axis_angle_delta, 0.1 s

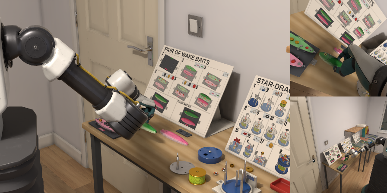R 369 -541 83, 1 0 -100, 43 -90 0, 14, tips 15 26 124, 15 67 125, 7 44 63, -10 41 57, -21 41 51. Base. Camera -1195 -222 837, 91 -19 -38, -22 -98 -2

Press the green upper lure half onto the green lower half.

position: 5.0 2.0 0.2; rotation: -0.62 0.74 0.27 0.1; gripper: 0.0; thumb: 0.2 2.5 -0.9; index: 0.4 -2.3 -0.9; middle: 0.0 0.1 -0.1; ring: 0.0 0.0 0.0; little: 0.0 0.0 0.0
base: 0.0 0.0 0.0
